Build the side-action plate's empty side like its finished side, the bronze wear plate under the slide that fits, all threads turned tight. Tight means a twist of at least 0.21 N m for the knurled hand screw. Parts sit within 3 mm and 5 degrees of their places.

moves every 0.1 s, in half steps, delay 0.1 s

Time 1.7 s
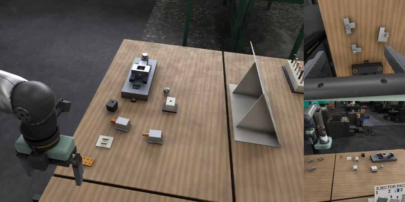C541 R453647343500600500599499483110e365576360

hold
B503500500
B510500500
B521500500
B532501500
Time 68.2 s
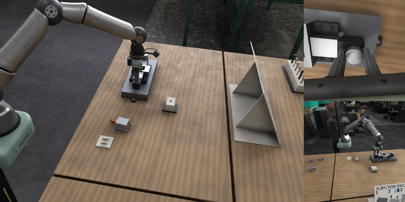C541 R493700521499600500493500400031e412610497

R500500500498608499500
R500500500498610501500
R501500502500610500500
R501500502500610500500e488522530
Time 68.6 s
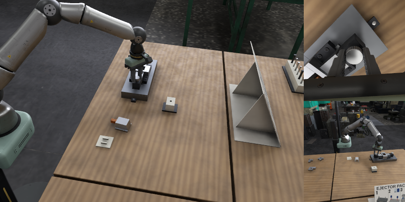C541 R493700521500600500421500438031e409613503

R501500502498610501500
R501500502498608501500
R501500502500608500500
R501500502499610498500
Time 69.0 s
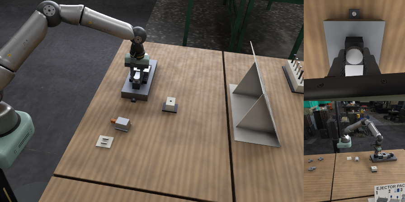C541 R493700521500600500401500517031e407617509

R501500502499610498500
R501500502499592498500
R501500502500548500500
R501500502500514500500
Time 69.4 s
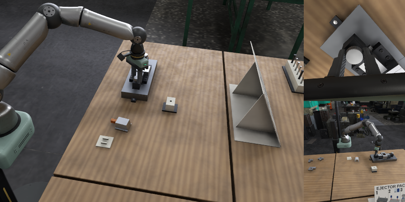C541 R493700521500600500437500578031e406621513

hold
hold
R501500502499498498510
R501500502499498498508
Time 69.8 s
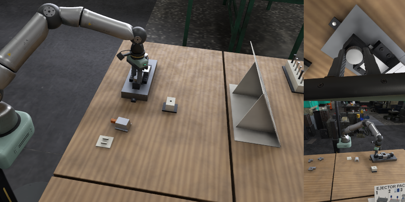C541 R493700521500600500439500579031e406622513

R500500500500498500500
R499500498
R500500500500482500500
R500500500500440500500e502492493
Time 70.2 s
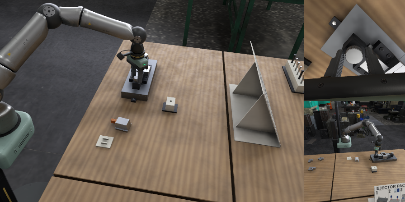C541 R493700521500600500437500578039e405621513

R501500498500404500500
R500500500500392500500
R500500500500392500500
R500500500501392502500
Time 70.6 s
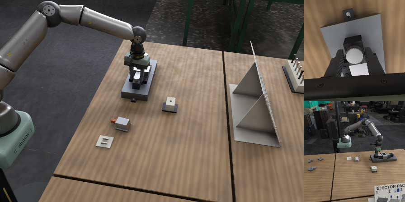C541 R493700521500600500402500519039e407618510

R499500498501390502500
R500500500500390500500
R500500500500392500500e507486479
R500500500500392500500
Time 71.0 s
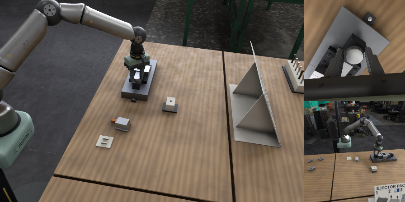C541 R493700521500600499420500439039e409614504

R500500500501390502500
R499500498501390502500
R500500500500392500500
R498500501502392499500
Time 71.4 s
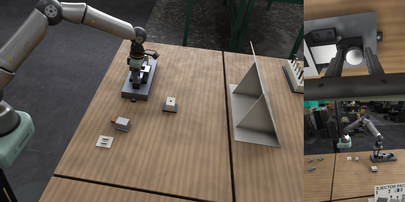C541 R493700521500600500491500400039e411611499

R500500500501390502500
R501500498500390500500
R500500500500392500500
R500500500501392502500
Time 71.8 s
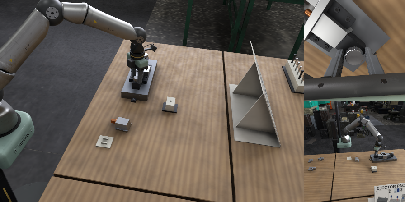C541 R493701521500600500568500427039e414608493

R500500500501390502500e511496480
R500500500500390500500
R498500501502392499500
R500500500502392499500
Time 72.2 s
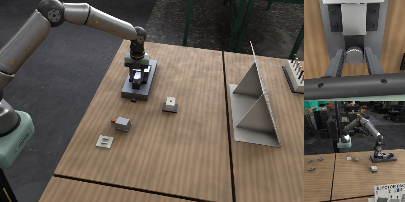C541 R493700521500600499600500502039e417607488

R500500500500392500500
R500500500500392500500
R500500500501390502500
R500500500501390502500
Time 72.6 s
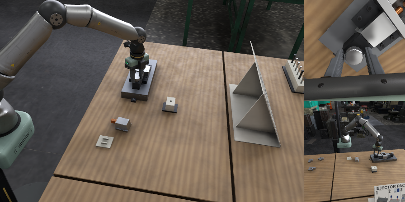C541 R493700521500600500566500575039e420606482

R500500500500408500500
R500500500502452499500
R500500500
R500500500500498500500
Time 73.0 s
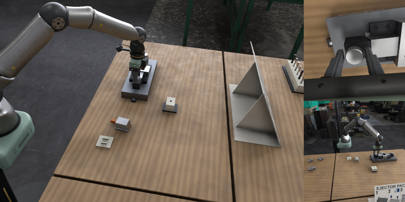C541 R493700521500600500519500598039e423607477

hold
hold
R500500500500502500482
hold
hold
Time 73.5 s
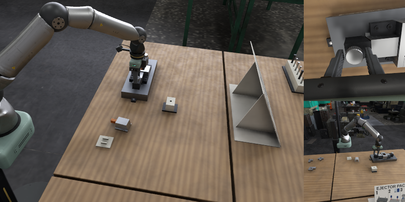C541 R493700521500600500519500598037e422607477

hold
R500500500500516500500
R500500500500560500500
R500500500500596500500
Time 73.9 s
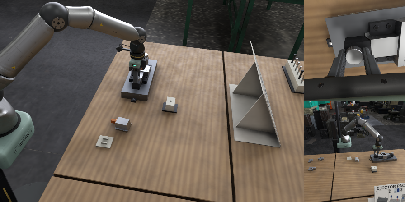C541 R493700521500600500524500597031e422607478

R500500500500608500500
R500500500498610501500
R500500500498610499500
R500500500498608501500
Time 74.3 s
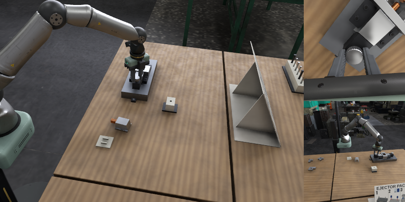C541 R493700521500600500585500552031e420606482

R500500500498608501500
R500500500500610500500e485506534
R500500500500610500500
R500500500498608501500
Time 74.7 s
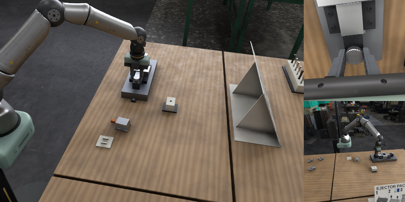C541 R493700521500600500598500482031e416607489

R500500500498610501500
R500500500499610498500
R500500500499610498500
R500500500498610499500
